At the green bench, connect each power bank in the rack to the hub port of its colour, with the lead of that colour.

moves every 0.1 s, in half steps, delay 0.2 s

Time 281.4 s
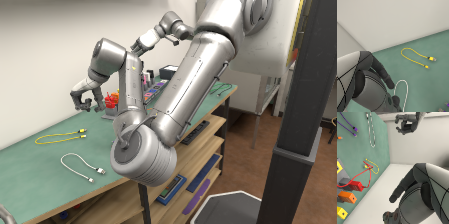C528 R460564515433564537452501412010t515532634i516569636m507547581r489544571e575557562 L432587419501600506599500486006t517465622i518433624m507453580r489457572e488569335

hold
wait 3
R505498503
hold
hold
hold
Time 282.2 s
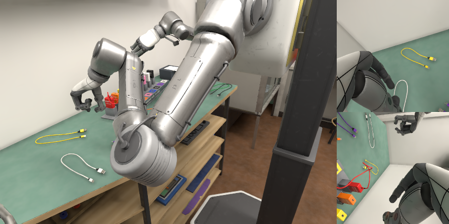C528 R460564515433564536453500412010t515532634i516569636m507547581r489544571e575558562 L432587419501600506599500486006t517465622i518433624m507453580r489457572e488569335

R497508496
R488518490500498500500
R475532484500496500500
R464544478500494502500
R455558471502494502500
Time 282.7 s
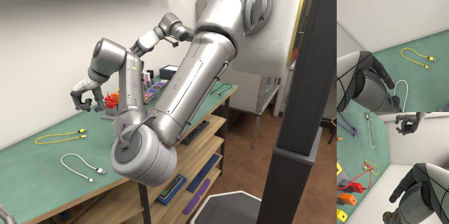C528 R459566514433565536453500412010t515532634i516569636m507547581r489544571e574559560 L432587419501600506599500486006t517465622i518433624m507453580r489457572e488569335

R448566466500492500500
R446568464500492500500
R448568468500494502500
R453564471500494502500
R459560474
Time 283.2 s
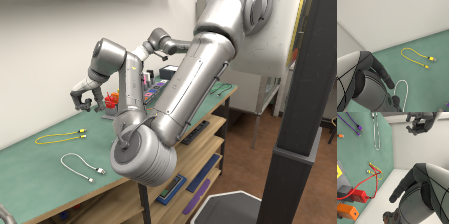C528 R445583506431565532459500409010t515532634i516569636m507547581r489544571e565565551 L432587419501600506599500486006t517465622i518433624m507453580r489457572e488569335

R465552481
R468546489500498500500
R471538495
R473528498
R476522504
